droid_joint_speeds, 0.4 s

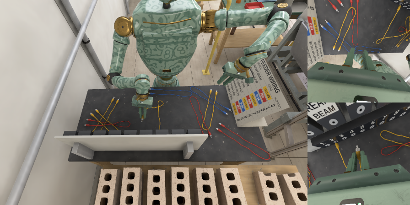R joints 40 23 -43 117 68 -135 107, 494 -154 179, 51 -8 -86, -16 -99 0, 12. L joints -38 108 47 121 143 -87 63, 373 287 312, -1 -34 -94, -5 -94 34, 26. Torso joints 375. Base. Camera 870 -31 969, -51 -6 -86, -1 100 -7

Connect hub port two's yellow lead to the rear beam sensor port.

[0.29, -0.17, -0.03, -0.41, -0.07, 0.36, -0.56, 1.00, 0.00, 0.00, 0.00, 0.00, 0.00, 0.00, 0.00, 0.77, 0.000, 0.000, 0.000, 0.000]
